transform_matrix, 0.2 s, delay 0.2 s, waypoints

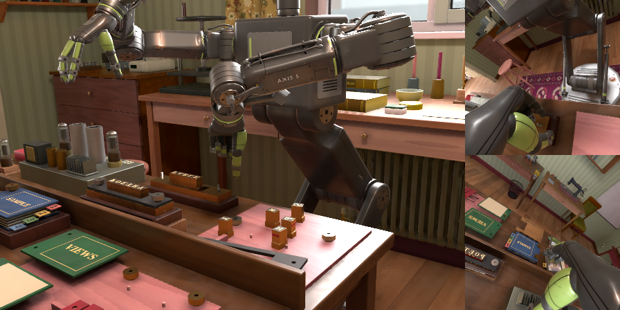R 562 -103 289, 0 0 -100, 100 0 0, 96, tips 15 -12 123, 21 106 124, 4 106 125, -13 107 122, -28 104 102. L 399 180 87, 0 -1 -100, 64 77 0, 15, tips 15 -26 124, 16 -68 126, 6 -44 74, -10 -40 66, -21 -39 59. Base. Camera 1055 902 375, -65 -72 -25, -74 67 -3
right matrix: 0.000 1.000 -0.001 0.562 1.000 0.000 -0.001 -0.103 -0.001 -0.001 -1.000 0.289; gripper: 0.096; thumb: 0.015 -0.012 0.123; index: 0.021 0.106 0.124; middle: 0.004 0.106 0.125; ring: -0.013 0.107 0.122; little: -0.028 0.104 0.102
left matrix: -0.767 0.641 0.003 0.399 0.641 0.767 -0.007 0.180 -0.007 -0.004 -1.000 0.087; gripper: 0.015; thumb: 0.015 -0.026 0.124; index: 0.016 -0.068 0.126; middle: 0.006 -0.044 0.074; ring: -0.010 -0.040 0.066; little: -0.021 -0.039 0.059
base: 0.000 0.000 0.000

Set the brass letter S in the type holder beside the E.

right matrix: 0.000 1.000 -0.001 0.562 1.000 0.000 -0.001 -0.104 -0.001 -0.001 -1.000 0.289
left matrix: -0.949 0.315 0.005 0.389 0.315 0.949 -0.007 0.224 -0.007 -0.005 -1.000 0.087; gripper: 0.016; index: 0.016 -0.067 0.126; ring: -0.010 -0.041 0.066; little: -0.021 -0.039 0.058
